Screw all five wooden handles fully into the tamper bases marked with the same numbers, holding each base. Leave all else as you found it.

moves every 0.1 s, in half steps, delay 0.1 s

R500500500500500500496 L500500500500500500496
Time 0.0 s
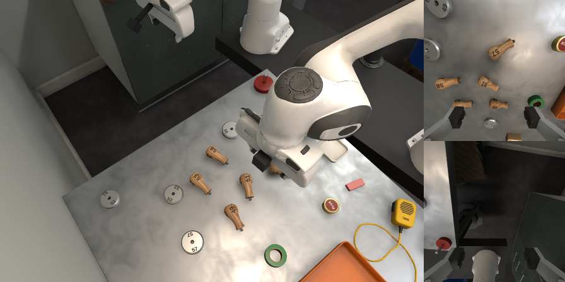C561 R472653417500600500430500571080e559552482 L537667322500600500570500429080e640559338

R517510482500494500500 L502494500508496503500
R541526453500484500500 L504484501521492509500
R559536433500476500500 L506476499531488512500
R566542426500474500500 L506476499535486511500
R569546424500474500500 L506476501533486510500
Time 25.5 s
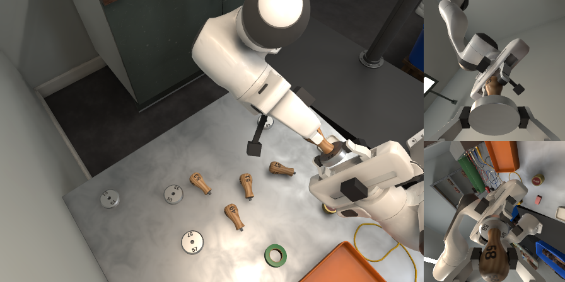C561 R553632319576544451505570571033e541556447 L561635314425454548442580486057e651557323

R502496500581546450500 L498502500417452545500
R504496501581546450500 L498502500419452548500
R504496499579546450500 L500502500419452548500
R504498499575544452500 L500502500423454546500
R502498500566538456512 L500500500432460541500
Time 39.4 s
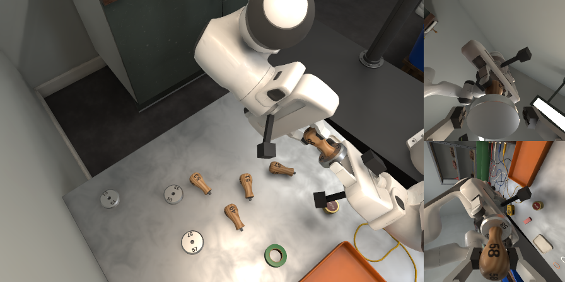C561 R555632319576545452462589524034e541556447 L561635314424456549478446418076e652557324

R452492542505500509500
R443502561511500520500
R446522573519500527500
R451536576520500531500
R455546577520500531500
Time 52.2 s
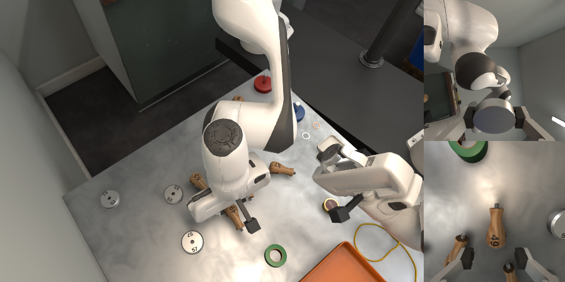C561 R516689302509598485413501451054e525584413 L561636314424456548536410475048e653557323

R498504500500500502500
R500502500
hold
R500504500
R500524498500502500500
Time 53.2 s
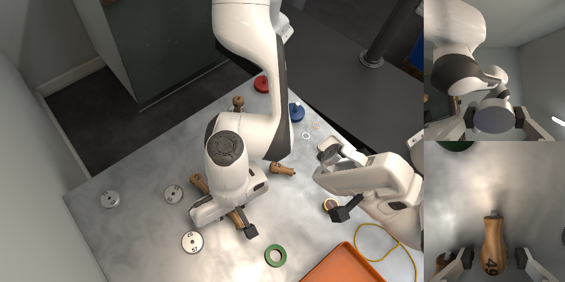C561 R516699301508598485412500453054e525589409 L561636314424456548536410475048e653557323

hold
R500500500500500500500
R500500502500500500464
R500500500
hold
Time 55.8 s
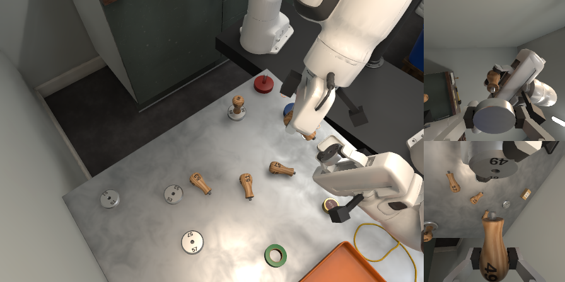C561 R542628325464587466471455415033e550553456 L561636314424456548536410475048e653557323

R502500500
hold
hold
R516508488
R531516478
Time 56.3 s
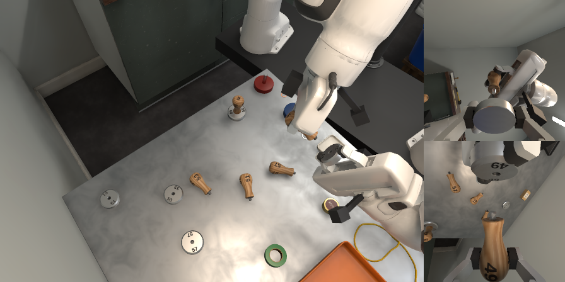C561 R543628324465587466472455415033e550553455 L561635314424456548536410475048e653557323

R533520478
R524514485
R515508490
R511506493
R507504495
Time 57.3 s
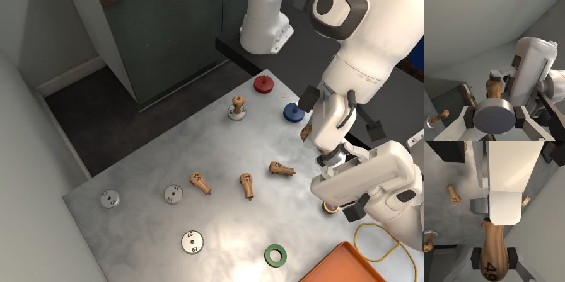C561 R550632319465587466472455415033e549555449 L562636314424456548559423524048e653557323

L497498504416454551500
L496498503418454552500
L496498503418454552500
L497498504418454552500
R504500499 L497498504419454550500
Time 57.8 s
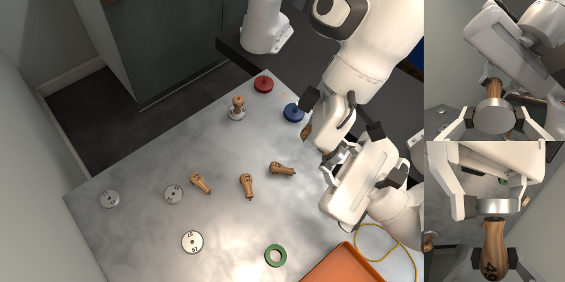C561 R550632319465587466472455415033e549555449 L562636314424456548553502585048e652557323

L497498504419454550500
L497498504418452552500
L497498504418452552500
L497498504418454552500
R502500498498500500500 L497496504418454552500
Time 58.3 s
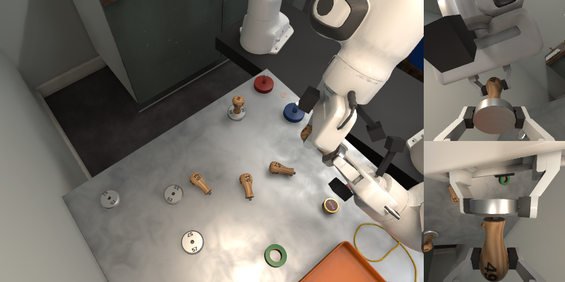C561 R550632319465587466472456415033e549555449 L562636314424456548501573568048e652557323

L497498504418452552500
L497496504418452552500
L496496503418454552500
L497498504418454552500
L497498504420454552500
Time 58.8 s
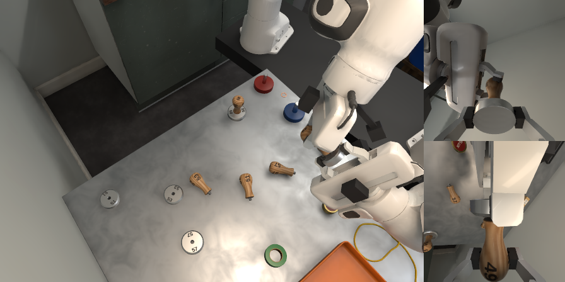C561 R550633319464587466472455415033e549555449 L562636314424457548441577477048e652557324

L497498504420454552500
L497498504418454552500
R502498500 L497498504418454552500
L497498504418454552500
R498496502 L497498504418452552500
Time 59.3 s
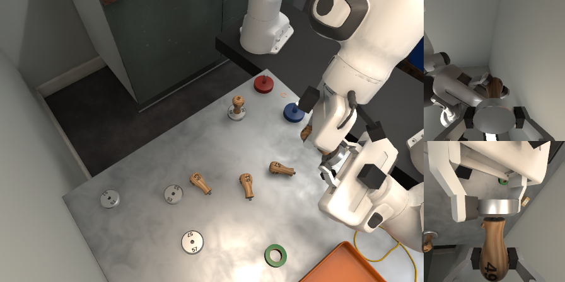C561 R550633319464587466472455415033e549555449 L561636314424456549446499416048e652557324

R496494503 L498498502418452552500
R494494503 L498498502425458548500e493500507
L500500498456474528500
R496498501 L502502498487492508500
hold
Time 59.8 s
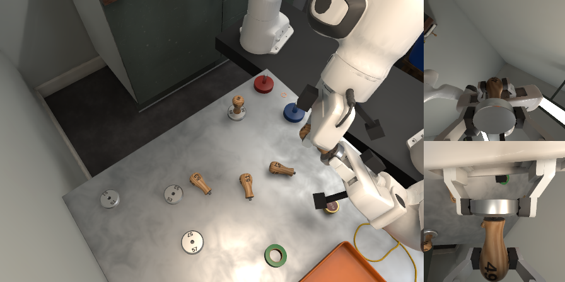C561 R549632320465587465473455415033e549554450 L561635314424456548483442420048e651557325

hold
R500500500
R504502497500502500513
hold
R502500498500500500500
hold
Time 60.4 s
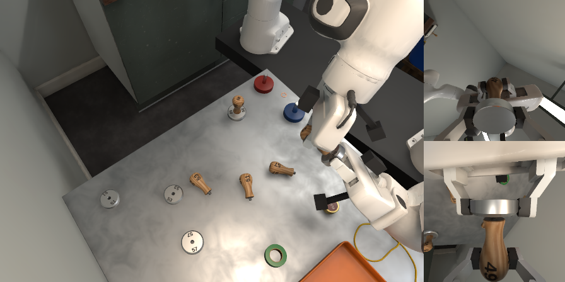C561 R550632319464587466472455415045e549555449 L561636314424456548482442420048e651557325

R500500500500498498500 L498498502506502497500
R502502500496492485500 L500498500535520478500
R504502501491488475500 L500498500566538458500
R502500500490484468500 L500500500579546450500
R504500499490482466500 L500500500579546450500
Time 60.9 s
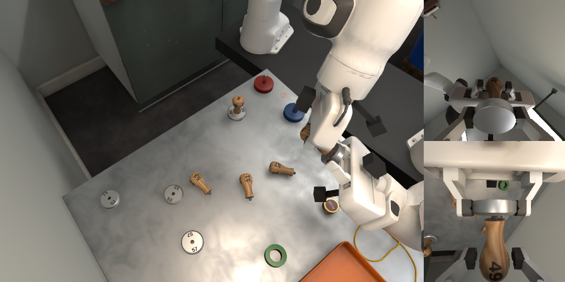C561 R551632319475589461472455415046e549554451 L561635314424456548462470413048e651557325

R502500498488484466500 L500500500579546450500
R504500499488484468500 L500498500580546448500
R502500500488484468500 L500498500582546448500
R502498500490484468500 L500498500581546450500
R504498499490484468500 L500500500581546450500
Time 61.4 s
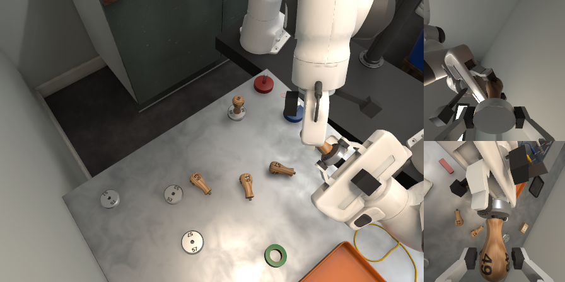C561 R551632319510587451472455415046e549553454 L561635314424457548435559451048e652557325

R506498499490484466500 L500500500579546450500
R504498501490484466500 L500498500579546450500
R502498500490484468500 L498498500581546450500
R504498501490482468500 L498498500581546450500
R504496501490482466500 L500500500580546448500
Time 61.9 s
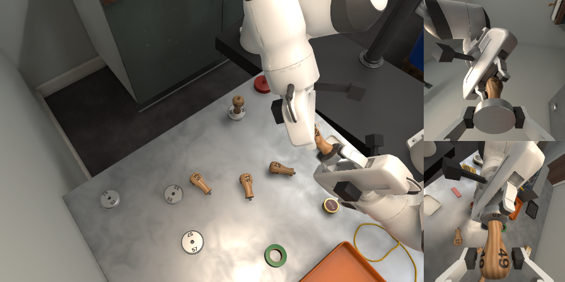C561 R553632319545572447472455415046e547554452 L561635314424456548479586546048e652557324

R502496500490482466500 L500500500580548448500
R502498502490484468500 L500498502581546450500
R500496502490484468500 L500500500581546450500
R502496502490482470500 L502498500581546450500
R500498500479478491500 L500500498579546450500
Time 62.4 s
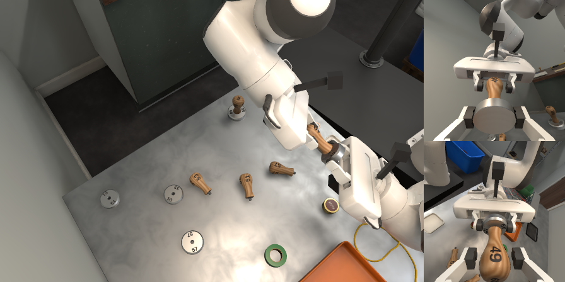C561 R553631319569552449472454416046e544555449 L561636314424456548538530587048e652557324

R500502502466476514500 L500498502579546450500
R500498502459476523500 L500498502581546450500
R500500500460476525500 L500498500582546448500
R500502500460476525500 L500500498582546448500
R502500500460476525500 L500500500579544450500
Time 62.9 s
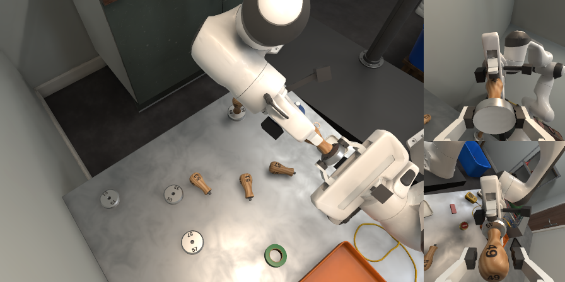C561 R553631319576544452500426433046e542556447 L561635314424456549564435541048e652557324

R498500500463478523500 L498500502575542453500
R500500500467482522481 L500498500568538459500
R500502500478488513500 L500498500544526472500
R500500500489494507500 L500500500520512489500
L500500500506504497500
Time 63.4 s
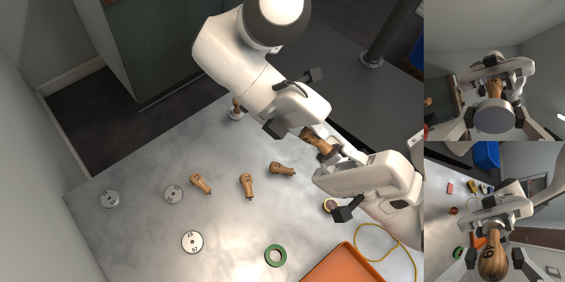C561 R553631319576544452524412459046e542556447 L561635314424456549537410477048e652557323

R500500500506504497500 L500500500496498503500
R502498500535520476500 L500500502465480522500
R502500500568538459500 L500500502434462542500
R502498500581546450500 L500500500421454550500
R502500500582546448490 L500498500419454550500
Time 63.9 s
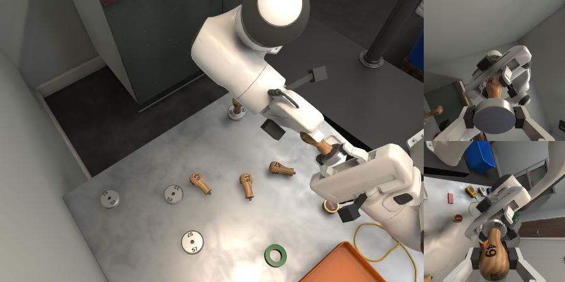C561 R553631319576544452502424435033e542556447 L561636314424456548553415506048e652557323

R500500500582546448500 L498500500419452550500
R502500500581546450500 L498498500418452552500
R502500500581546450500 L498498498419454550500
R502502500582546448500 L500498498419454550500
R502500500582544448500 L500498498419454550500
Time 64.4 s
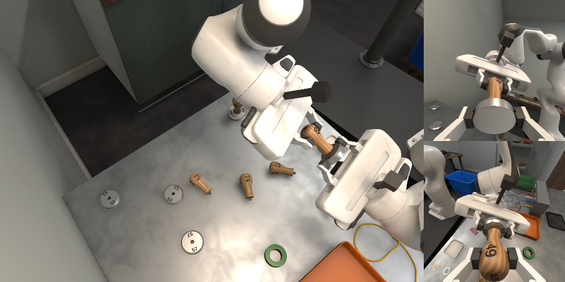C561 R553631319575544451441513421033e542555447 L561636314424456548557493582048e652557324

R502500500581544450500 L498500498420454552500
R502500502581544450500 L498500498418454552500
R502500502582544448500 L498500498419452550500
R502500500582546448500 L498498498421452550500
R502500500582546448500 L498500498420452552500
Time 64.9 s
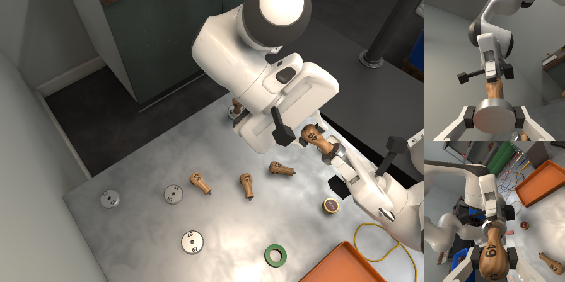C561 R553631319576544452446583491033e542556447 L561636315424456549500574567048e652557324

R502500500580546448500 L498500498418452552500
R502498500580546448500 L498500498419452550500
R504498501582544448500 L500500500421454550500
R504498501581544450500 L498500500419454548500
R502498500581544450500 L498502500419452548500
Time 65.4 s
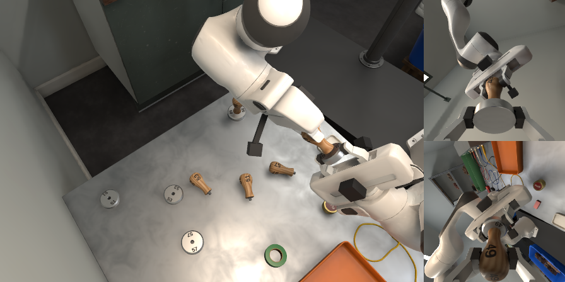C561 R553631319576544452505570571033e542556447 L561635314425455548443581486048e651557324

R504498501581546450500 L498500500419452548500
R504500499582546448500 L498502498419452548500
R504498501579546450500 L498502498419452548500
R502498500577542452500 L498502500423456546500
R502498500568538457512 L498500500432460541500
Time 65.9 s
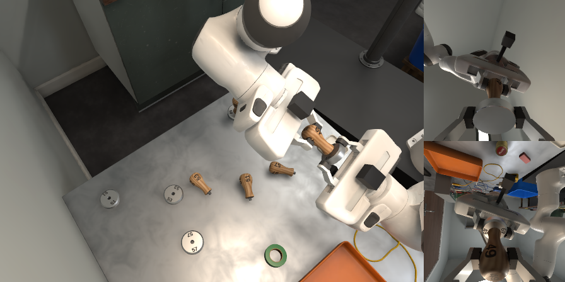C561 R553631319575544451556497583033e542556447 L561635314424456548440517422048e652557324

R502498500544524472500 L498500500454474526500
R504498501520510487500 L500500500478490513500
hold
R498500500
L500498502500500500500
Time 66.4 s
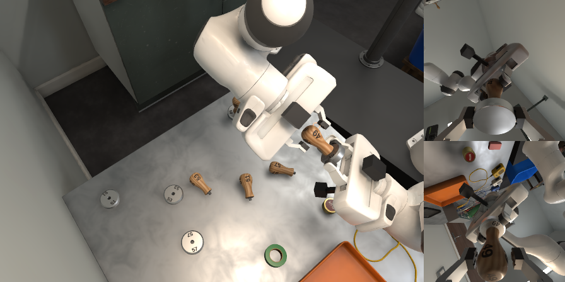C561 R554631319575544452565455561045e542556447 L561636314424456548459475413048e651557324

hold
hold
hold
R500500500465480522500 L498498500535520478500
R500500500430460543500 L498498500571540455500
R500500500418452552500 L500500500582546448500
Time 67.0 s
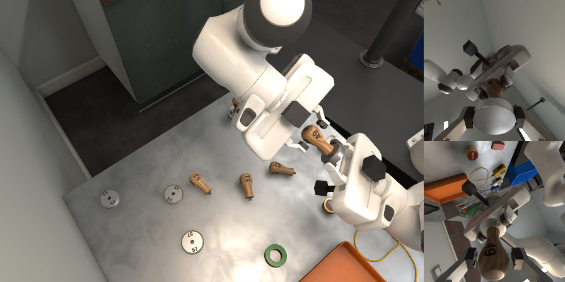C561 R554631319576544452562476575045e542556447 L561635314424456549447497415048e652557324

R500500500418452552500 L502500500581546450500
R500500500419454550500 L500500500581546450500
R500502500419454550500 L500498500580546448500
R500500500418454552500 L500498500580546448500
R500500500418454552500 L500498500579546450500
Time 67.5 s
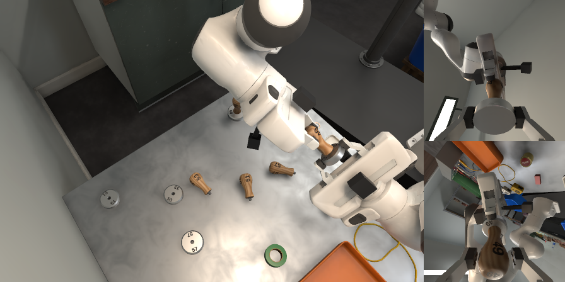C561 R554631319576544452512563576045e541556447 L561635314424457548441577475048e652557324

R500500500419454550500 L500500500581546450500
R502500500419454550500 L500500500581546450500
R502500500418454552500 L500500500581546450500
R500500500420454552500 L500498500581546450500
R498500500421454550500 L500498500579546450500
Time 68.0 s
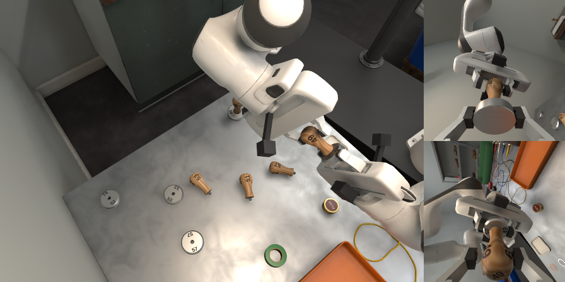C561 R554631319576544452450587501045e541556447 L561636314424456548493579561048e652557324

R500500502419454550500 L500498500579548450500
R500502502419454550500 L498500500582548448500
R500500500419454550500 L500500500582546448500
R500500500419454550500 L500500502579544450500
R500500500418454552500 L500498500579546450500
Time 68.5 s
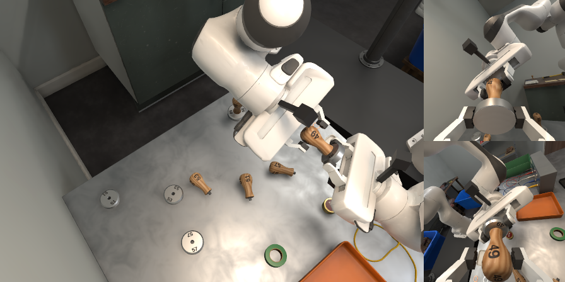C561 R554631319576544452439524425045e541556447 L561636314424457548552503585048e652557324

R500500500418454552500 L500498500581546450500
R500500500419454550500 L500500500582546448500
R500500500419454550500 L500500502582546448500
R500500500421456550500 L500498500579546450500
R500500500425458547500 L500498500575542453500
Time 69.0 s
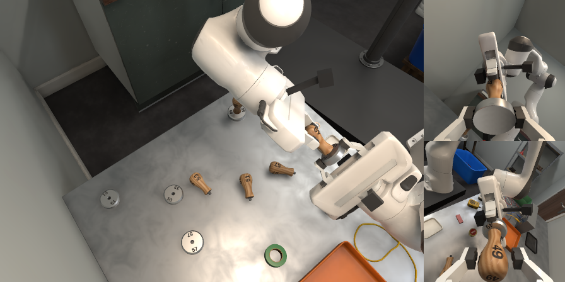C561 R554631319576544452482444420045e541556447 L561636314424457549562429533048e652557323

R500500500432462541482 L500500500568538459500
R500500500456474528500 L500500500546524472500
R500500500480488513500 L500500500520512487500
hold
R500500500504502497500 L498498500496498503500
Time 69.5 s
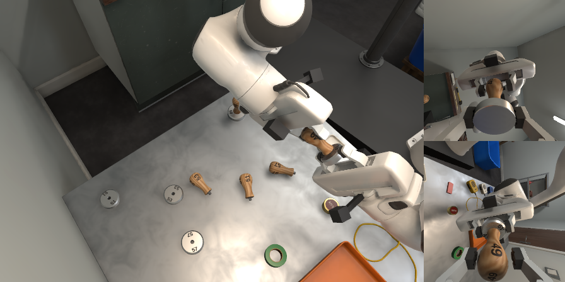C561 R554631319576544452525412459034e541556447 L561635314424456548536410475048e653557323

R502498500535520476500 L500500502465480522500
R502498500566538458500 L500500502434462542500
R500500498581546450500 L500500500421454550500
R500500498584548449490 L498500500419454550500
R502500500581546450500 L498500500419454550500
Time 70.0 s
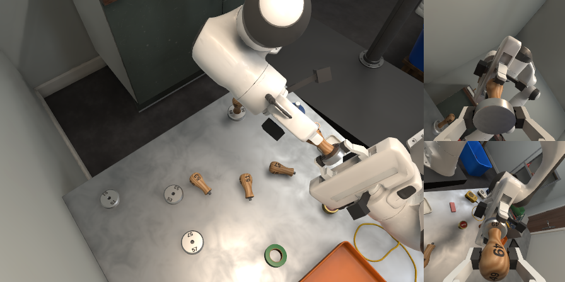C561 R554631319576544452489436424033e541556447 L561635314424455548560424524048e652557323

R502500500581546450500 L500500500419454550500
R502500500581546450500 L500500500419452550500
R502500500581546450500 L498500500419452550500
R502498500581546450500 L498500500419452550500
R502500500582546448500 L498500498419452550500
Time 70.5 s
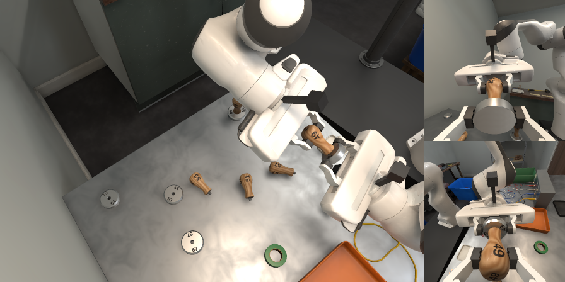C561 R554631319576544452437532429033e541556447 L561635314425456549549512586048e652557323

R502500500580546448500 L500500500419452550500
R502500500579546450500 L498500498419452550500
R502498500581546450500 L500500498421454550500
R502498500582546448500 L498498500421454550500
R500500500582546448500 L498500500419452550500
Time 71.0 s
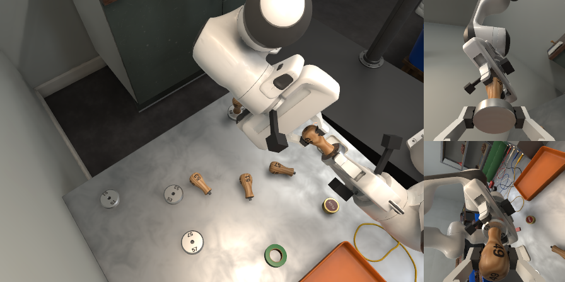C561 R554631319576544452454588509033e541556447 L561635314425456548487583555048e652557323

R502500500582546448500 L500500500419452550500
R502500500581546450500 L500500500419454550500
R502500500581544450500 L498500500417454547500
R500500500581544450500 L498500500417452547500
R502500500583544451500 L498500500419452548500
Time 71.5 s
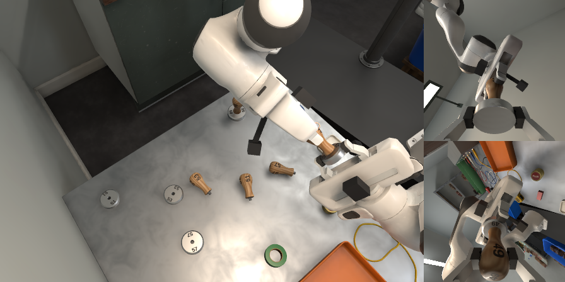C561 R554631319576543451518558579033e541556447 L561635314425455548437571468048e652557324

R502498500583544451500 L498500498419454550500
R502498500579544450500 L498500498419454550500
R502500500575542452500 L498500498423456546500
R502500502568538457512 L500500500432460541500
R502500500546524472500 L500498500456474528500
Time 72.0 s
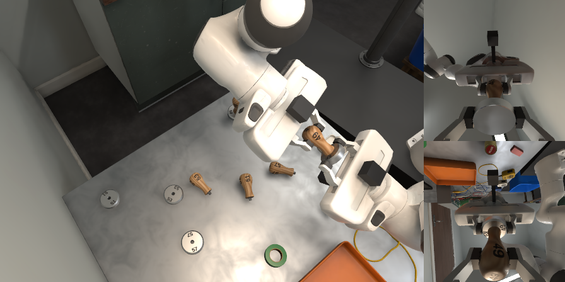C561 R554631319575544451563473573033e542556447 L561636314424457548450493414048e652557324

R502500500515506490500 L500498500485494510500
R502500500472480516500 L498498500528518484500
R500500500434460540500 L498498500566538460500
R496500499419454550500 L500498500579546450500
R498500502418452552500 L500500500580548448500
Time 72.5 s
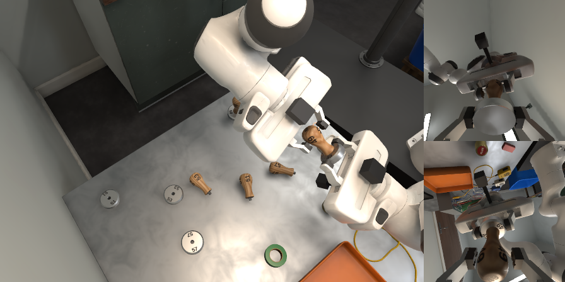C561 R554631319576544452556495583045e541556447 L561636314424456548441516421048e652557324

R500500500418452552500 L500500500580546448500
R500500500418454552500 L500498500581546450500
R502502500419454550500 L500498500581546450500
R500500500419454550500 L500500500580546448500
R500500500418454552500 L500500500580546448500
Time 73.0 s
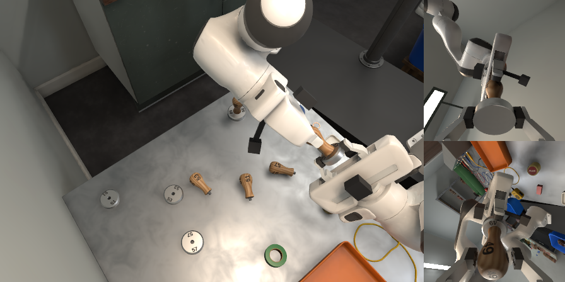C561 R554631319576544452499575566045e541556446 L561636314424456549447585494048e652557324

R500500502418454552500 L500498500581546450500
R500500500419454550500 L500498500581546450500
R498502500421454550500 L500500500579546450500
R500500500420454552500 L500498502579546450500
R500500500418454552500 L500498500582546448500
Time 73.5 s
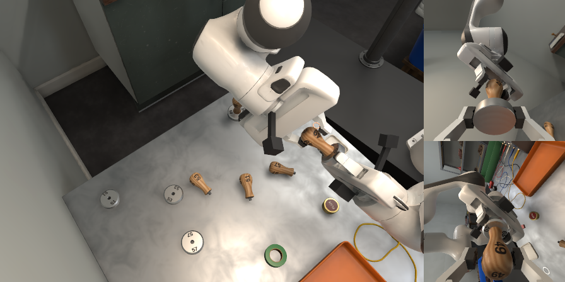C561 R554631319576544452447584492045e541556446 L561636314424456549500575567048e652557323

R500500500419454550500 L500500500582546448500
R500500500419454550500 L500500500579546450500
R500500500419454550500 L500500500581546450500
R500500500419454550500 L500498500581546450500
R500500500419454550500 L500498500581546450500
